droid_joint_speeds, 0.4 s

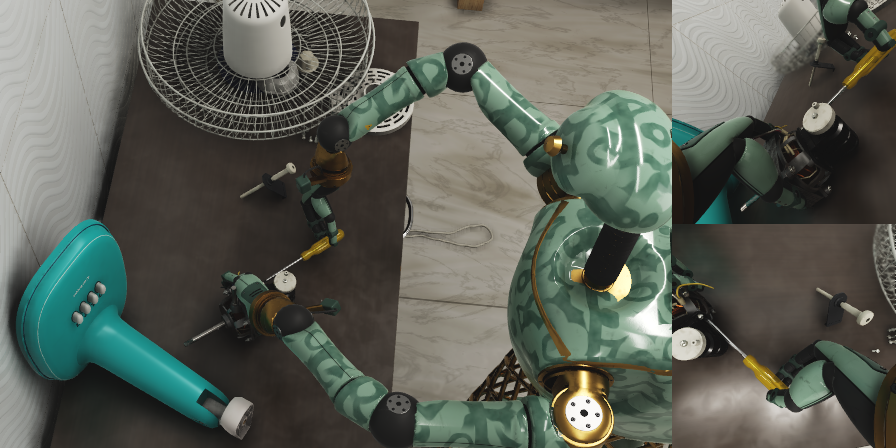R joints 114 43 47 85 123 57 -104, 423 -170 48, -35 63 -69, 54 -46 -70, 10, tips 13 26 105, 16 49 106, 3 49 105. L joints 92 10 73 62 92 29 -172, 532 -37 48, 14 -10 -99, -68 72 -17, 71, tips 3 0 103, 19 -84 106, 4 -81 105. Torso joints 569. Camera 373 714 1615, 2 -50 -86, -100 -9 3

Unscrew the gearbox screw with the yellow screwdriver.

[-0.70, -0.26, 0.42, -1.30, 0.82, 0.87, -0.87, 0.99, 0.000, 0.000, 0.000, 0.000, 0.000, 0.000, 0.000, 0.000, 0.000, 0.01, 0.02, -0.01, 0.03, -0.01, 0.00, 0.02, 0.31, 0.000, 0.000, 0.000, 0.000, 0.000, 0.000, 0.000, 0.000, 0.000, -0.002]
